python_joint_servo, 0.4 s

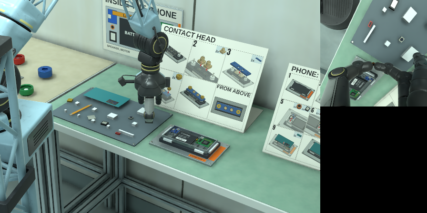R joints 25 42 -4 116 7 22 -48, 571 -276 59, 1 0 -100, 97 24 1, 2, tips 0 -14 158, 30 111 168, 0 11 160, -30 110 167. Torso joints 573. Camera -920 -647 975, 85 19 -49, 24 -97 3
arm.servo_j([0.445, 0.739, -0.061, 2.024, 0.118, 0.376, -0.837])
arm.gripper.move(0.002)
arm.move_thumb(0.000, -0.014, 0.158)
arm.move_index(0.030, 0.111, 0.168)
arm.move_middle(0.000, 0.011, 0.160)
arm.move_ring(-0.030, 0.110, 0.167)
torso.move(0.573)

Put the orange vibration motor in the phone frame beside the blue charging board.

arm.servo_j([0.528, 0.784, -0.100, 1.947, 0.178, 0.410, -0.767])
arm.gripper.move(0.000)
arm.move_thumb(0.000, -0.011, 0.157)
arm.move_index(0.030, 0.111, 0.167)
arm.move_middle(0.000, 0.008, 0.158)
